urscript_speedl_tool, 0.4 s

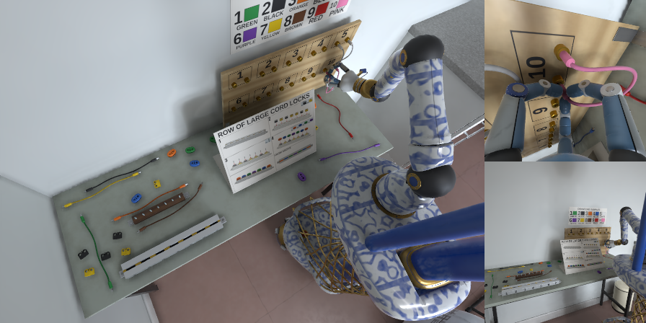R 427 880 834, -59 39 70, -10 83 -55, 9, tips 0 -13 132, 10 5 132, -12 7 132. Base. Camera 1016, 4 91 41, 100 -4 0

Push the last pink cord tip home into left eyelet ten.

speedl(in_tool([0.000, 0.000, 0.000, 0.00, 0.00, 0.00]), a=5)
rq_move(255)
set_thumb([0.000, 0.017, -0.012])
set_index([-0.018, -0.009, -0.018])
set_middle([0.020, -0.013, -0.020])
set_base([0.000, 0.000, -0.002])
